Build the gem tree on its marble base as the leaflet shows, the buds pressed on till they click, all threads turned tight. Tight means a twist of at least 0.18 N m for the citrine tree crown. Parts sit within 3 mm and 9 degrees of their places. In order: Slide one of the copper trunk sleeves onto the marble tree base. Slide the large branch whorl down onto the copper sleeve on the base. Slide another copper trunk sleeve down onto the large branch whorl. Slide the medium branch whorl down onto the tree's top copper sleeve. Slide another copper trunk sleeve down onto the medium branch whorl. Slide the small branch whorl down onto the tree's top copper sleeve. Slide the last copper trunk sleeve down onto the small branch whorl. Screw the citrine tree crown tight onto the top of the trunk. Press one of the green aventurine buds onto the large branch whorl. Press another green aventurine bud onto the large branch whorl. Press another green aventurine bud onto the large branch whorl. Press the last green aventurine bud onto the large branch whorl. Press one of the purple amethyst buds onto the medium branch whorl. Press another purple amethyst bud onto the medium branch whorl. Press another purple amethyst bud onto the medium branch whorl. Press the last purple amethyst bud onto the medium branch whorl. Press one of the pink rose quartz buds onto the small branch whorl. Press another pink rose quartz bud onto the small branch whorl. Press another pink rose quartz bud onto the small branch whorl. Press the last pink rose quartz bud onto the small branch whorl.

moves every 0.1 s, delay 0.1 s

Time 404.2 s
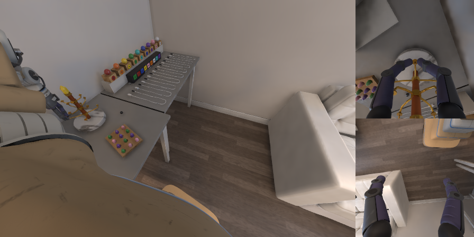C551 R621569245500600500415500553126t500426646i500574647e613486191 L348621352500600500438500578008t500513646i500489646e391524318 E532550

L502498496
L502498496500499500500
hold
hold
Lt500488495i500515493
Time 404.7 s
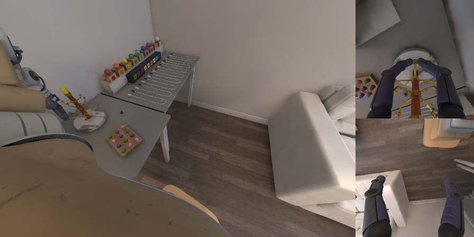C551 R621569245500600500415500553126t500426646i500574647e613486191 L349621352499600500436500577008t500514646i500489646e392523318 E532550

Lt500496498i500505498
Lt500501500i500499500
Lt500502500i500496500
Lt500503499i500494500
Lt500509499i500488500
Lt500509499
